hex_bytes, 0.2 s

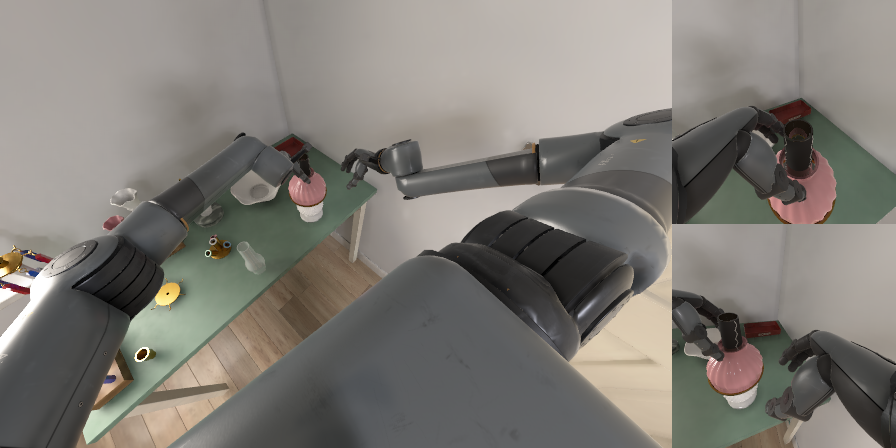R 39 513 512, -48 88 -3, -13 -4 99, 55, tips 17 11 124, 27 82 125, 6 83 125, -13 40 67. L -123 525 544, 39 87 32, 63 0 -78, 76, tips 17 0 124, 28 -93 125, 6 -93 125, -13 -40 67. Base. Camera 772, 0 84 54, 100 0 0

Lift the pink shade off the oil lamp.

8008008008008008006CC80080080080080080080080080080080080084480B8A980080080034E800800800800800800800800800800800800800800800
